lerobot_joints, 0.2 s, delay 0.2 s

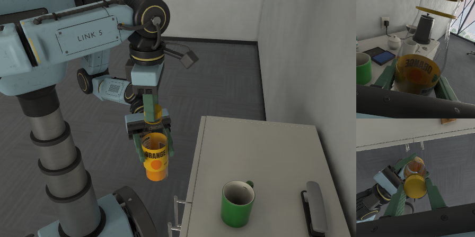R joints 94 -17 -86 67 93 -95 -145, 375 174 304, -1 -1 -100, 76 -65 0, 38. L joints -26 -7 3 134 38 -39 139, 390 170 187, 93 -32 -19, -32 -95 1, 60. Torso joints 364. Camera 842 -79 674, -66 46 -60, 58 82 -1
{"right_j1.pos": 94.3, "right_j2.pos": -17.0, "right_j3.pos": -85.6, "right_j4.pos": 67.2, "right_j5.pos": 92.9, "right_j6.pos": -94.9, "right_j7.pos": -145.3, "right_grip.pos": 35, "left_j1.pos": -25.9, "left_j2.pos": -6.6, "left_j3.pos": 2.8, "left_j4.pos": 134.5, "left_j5.pos": 38.2, "left_j6.pos": -38.8, "left_j7.pos": 138.9, "left_grip.pos": 55, "t1.pos": 364.2}

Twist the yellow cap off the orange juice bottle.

{"right_j1.pos": 94.8, "right_j2.pos": -17.0, "right_j3.pos": -85.0, "right_j4.pos": 67.0, "right_j5.pos": 93.2, "right_j6.pos": -95.5, "right_j7.pos": -145.2, "right_grip.pos": 26, "left_j1.pos": -26.0, "left_j2.pos": -7.2, "left_j3.pos": 2.7, "left_j4.pos": 134.6, "left_j5.pos": 37.6, "left_j6.pos": -38.6, "left_j7.pos": 138.9, "left_grip.pos": 46, "t1.pos": 364.2}
